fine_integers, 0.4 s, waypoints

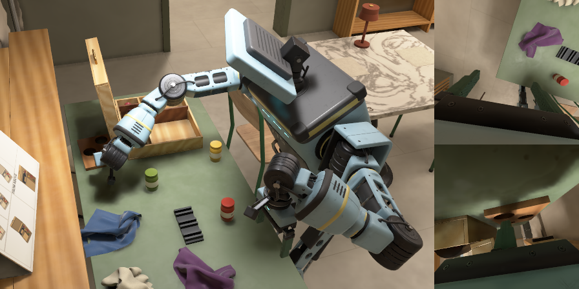R 639 -371 42, -4 -81 -59, 100 -5 0, 0. L 400 381 284, 0 0 -100, 0 -100 0, 110. Base. Camera 888 1020 1192, -35 -70 -62, -90 43 3
63912,-37085,4151,16999,16254,-8701,0,40029,38115,28377,31385,10,38,11000,0,0,0

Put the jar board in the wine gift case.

63847,-37560,3749,17157,16209,-8697,0,40028,38106,28379,31419,28,-8,11000,-53,-1,0
